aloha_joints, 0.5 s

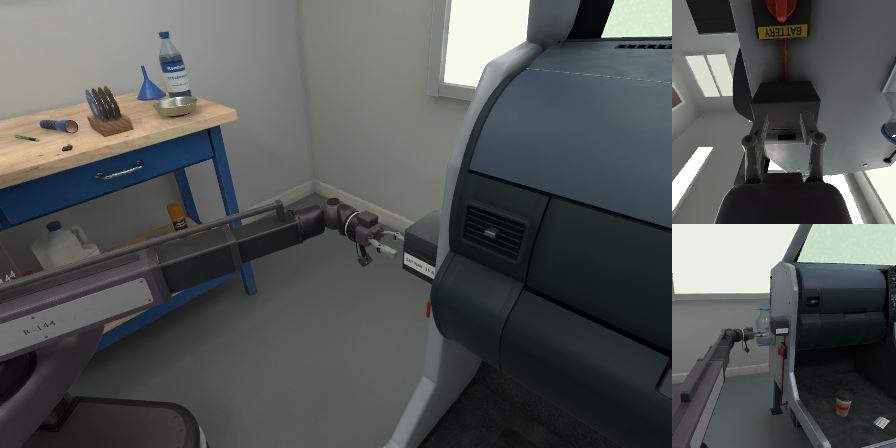R joints -34 127 121 -89 -75 -91, 798 286 802, 76 -65 -2, 65 76 -1, 36. Torso joints 305. Camera 759 -345 1270, -12 83 -54, 99 10 -5
[-0.602, 0.127, 0.121, -1.553, -1.306, -1.581, 0.51, 0.305]

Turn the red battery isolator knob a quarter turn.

[-0.602, 0.127, 0.121, -1.570, -1.307, -1.576, 0.51, 0.248]
